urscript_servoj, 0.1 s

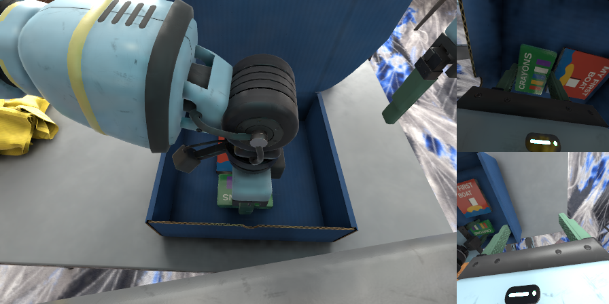R joints -3 112 60 130 117 -94 68, 369 -306 194, 0 0 -100, -18 -98 0, 100. L joints 135 2 -100 108 -82 77 4, 363 -63 45, 0 1 -100, 98 -18 0, 59. Torso joints 303. Base. Head -9 57. Camera 214 -11 410, 53 -8 -84, -15 -99 0
servoj([-0.0548, 1.9599, 1.0473, 2.2675, 2.0365, -1.6375, 1.1899]) # right
rq_move(23) # right
servoj([2.3571, 0.0351, -1.7526, 1.8910, -1.4322, 1.3509, 0.0681]) # left
rq_move(118) # left
set_torso([0.303])
set_base([0.000, 0.000, 0.0000])
set_head([-0.1515, 1.0012])

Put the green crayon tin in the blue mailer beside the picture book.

servoj([2.3511, 0.0334, -1.7581, 1.8900, -1.4393, 1.3476, 0.0688]) # left
rq_move(131) # left
set_head([-0.1529, 1.0001])
